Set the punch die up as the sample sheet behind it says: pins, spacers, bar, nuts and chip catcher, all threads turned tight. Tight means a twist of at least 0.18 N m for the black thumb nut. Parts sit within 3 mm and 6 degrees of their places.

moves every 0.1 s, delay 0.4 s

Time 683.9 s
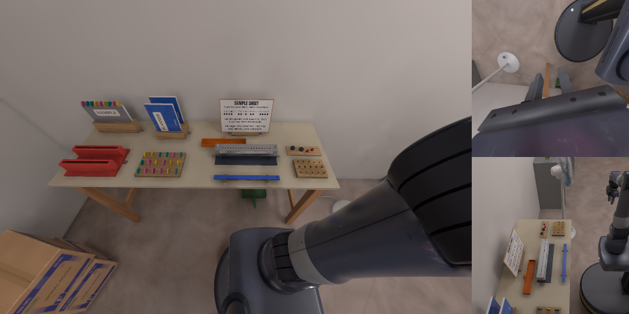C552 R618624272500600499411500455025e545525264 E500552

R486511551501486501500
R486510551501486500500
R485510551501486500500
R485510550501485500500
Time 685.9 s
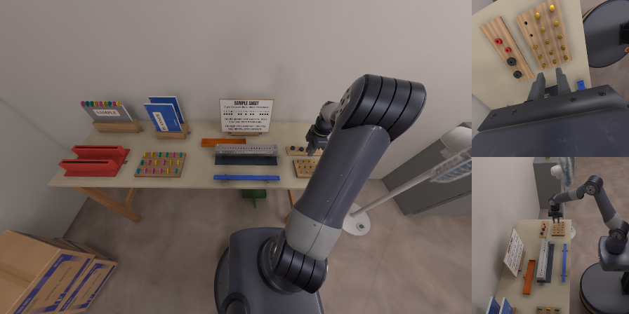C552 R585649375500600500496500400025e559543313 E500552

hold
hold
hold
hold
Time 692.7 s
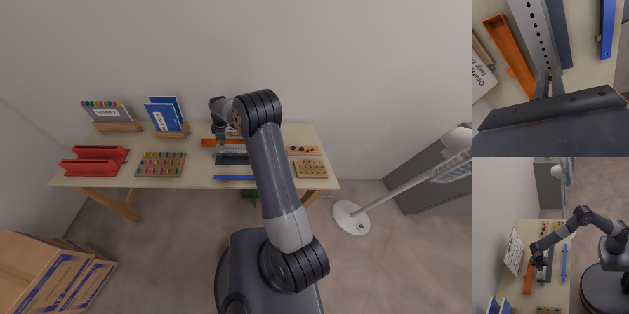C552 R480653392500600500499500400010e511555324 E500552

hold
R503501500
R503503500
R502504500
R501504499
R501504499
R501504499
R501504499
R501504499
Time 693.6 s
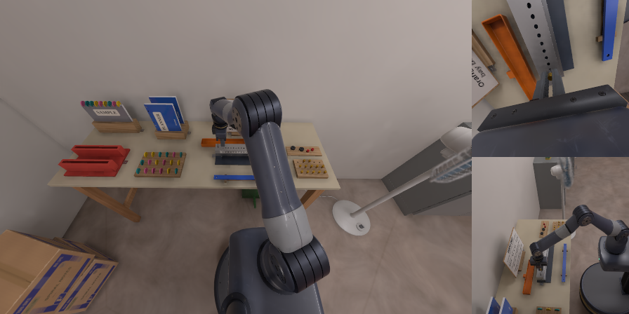C552 R481655392500600500500500400010e511555325 E500552

R501504499
R501504499
R501504499
R501504499
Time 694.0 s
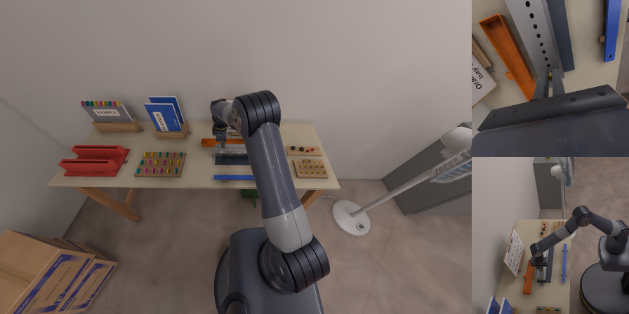C552 R481657392500600500500500400010e510556326 E500552

R501504499
R501503499
hold
R501500499
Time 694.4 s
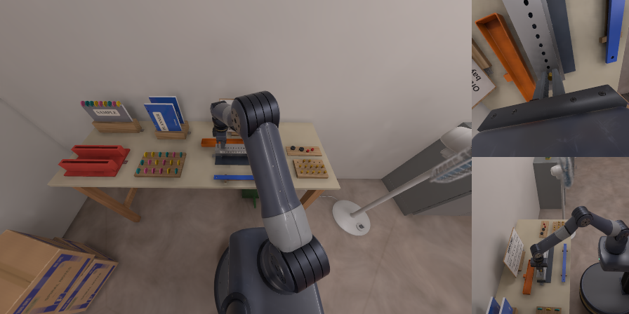C552 R481659392500600500500500400010e510557326 E500552

hold
hold
R501499499500500500510
R501499499500500500508
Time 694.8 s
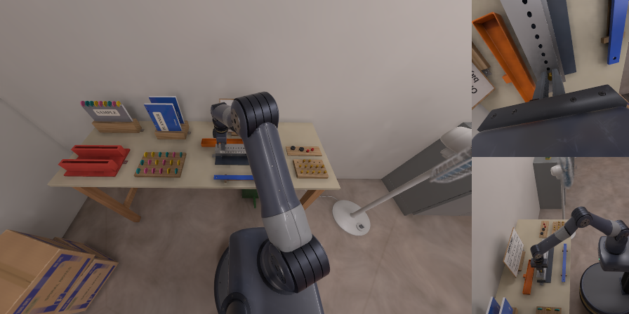C552 R481661392500600500500500400010e510558327 E500552

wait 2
R501497499
R501491499
R501486499500500500506
R504488499
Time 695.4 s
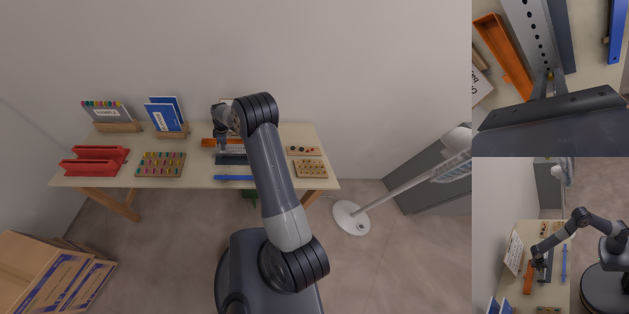C552 R481661392500600500500500400018e510558327 E500552

R511493497
R523497494
R534499492
R543500489
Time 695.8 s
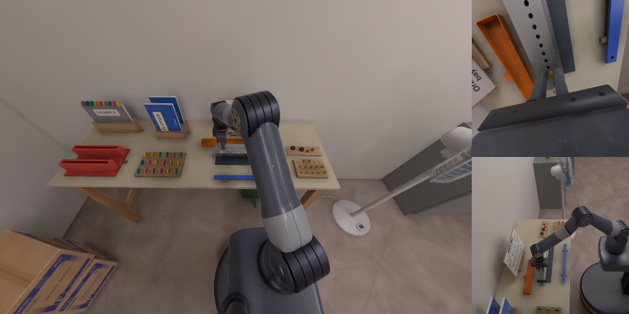C552 R481657392500600500500500400023e511556325 E500552

R549501488
R551501488
R552501488
R551501487
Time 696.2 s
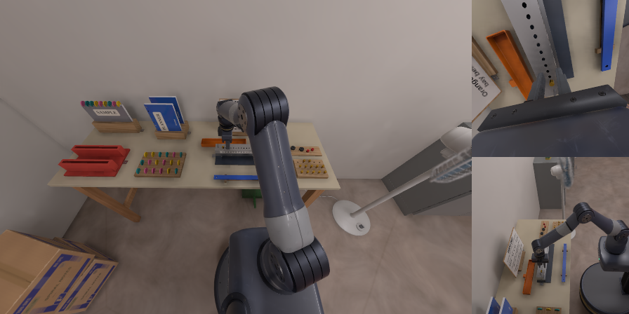C552 R492656390500600500500500400024e518551323 E500552

R551501487
R550501488
R551501488
R551502488
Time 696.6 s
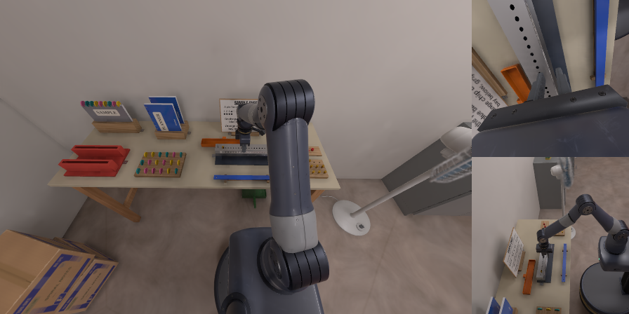C552 R514657385500600500500500400024e528546320 E500552

R551502487
R550501488
R550501488
R551502488
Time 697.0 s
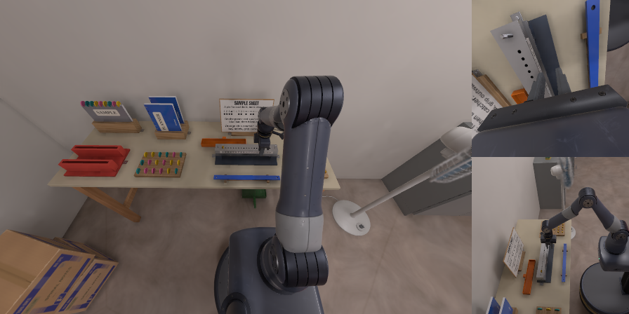C552 R536658380500600500500500400024e539543317 E500552

R550502488
R550502488
R547502488
R538505490
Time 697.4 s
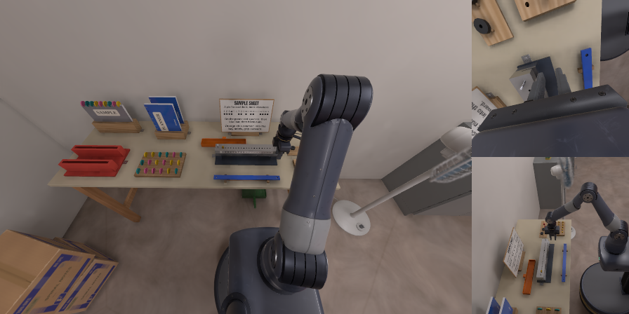C552 R558659375500600500500500400024e549542315 E500552

R527509494
R515513497
R505513498
R500508498
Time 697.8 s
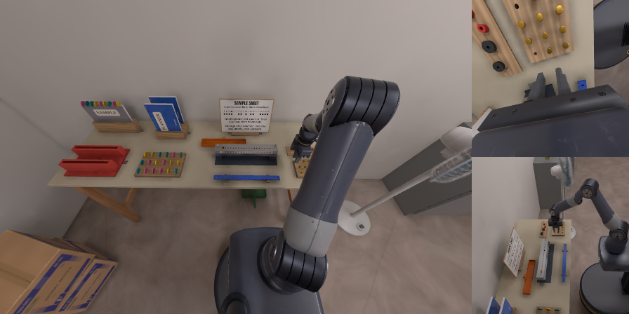C552 R579660370500600500500500400024e559544314 E500552

hold
hold
hold
R500499500
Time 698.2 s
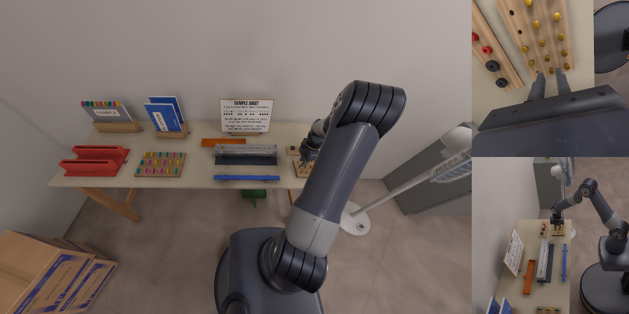C552 R584667371500600500500500400024e562547318 E500552

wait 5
R499500499
hold
hold
R500505500500500500495
R500510499
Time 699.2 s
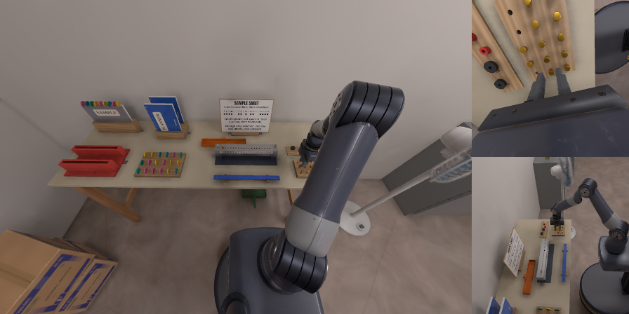C552 R584666369500600500500500400024e561546316 E500552

R499512499
R500511499
R500507500
hold
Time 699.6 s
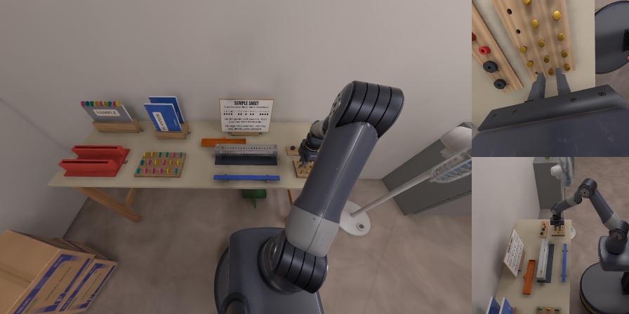C552 R584667369500600499500499400019e562547317 E500552

hold
R500499499501500500481
hold
R500499499500500500500
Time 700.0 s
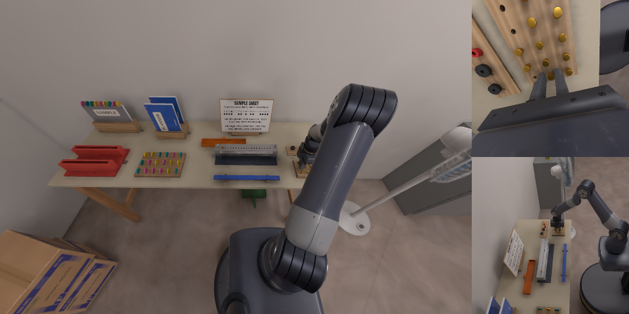C552 R584671369500600499500499400019e563549319 E500552

hold
R500498500
R500492500
R499483500
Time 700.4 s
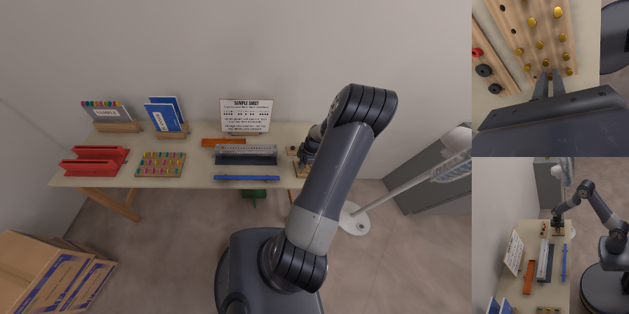C552 R584671369500600500500500400011e563549319 E500552

R494476500
R486474502
R472480506
R460487509
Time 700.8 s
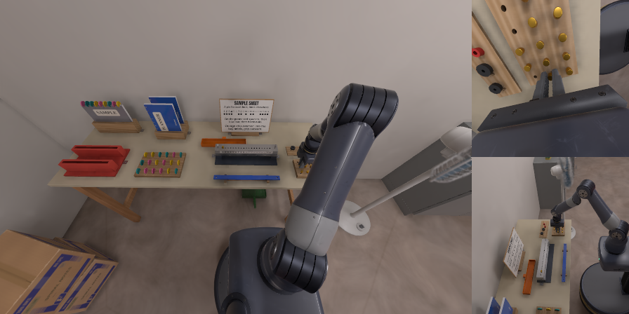C552 R584669369500600500500500400010e562547317 E500552

R453492511
R449493511
R447493511
R448492511
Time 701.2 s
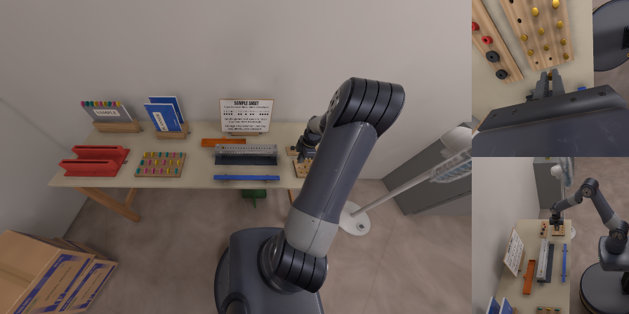C552 R575661373501600500500500400010e554544316 E500552

R449492512
R449493512
R448493511
R449493512
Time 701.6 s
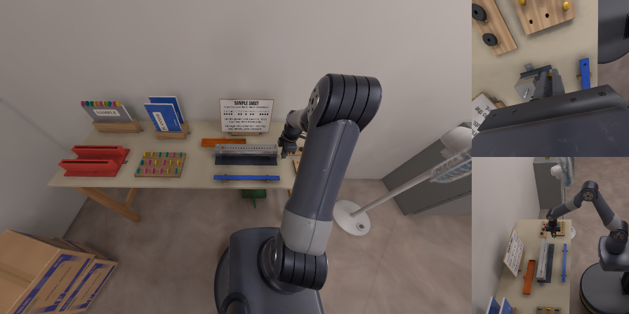C552 R553657376501600500500500400010e543541315 E500552

R449494512
R448494511
R448494511
R448495511
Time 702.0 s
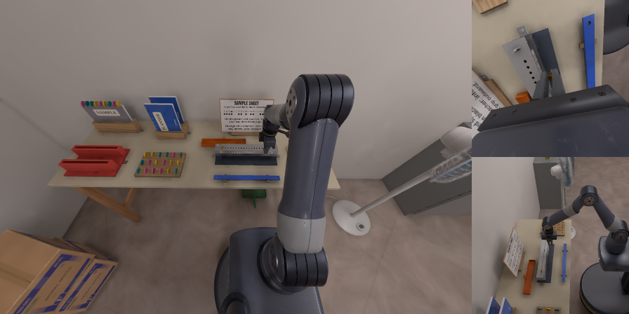C552 R531654381501600500500500400010e533542317 E500552

R449495512
R450495511
R458497509
R468500507
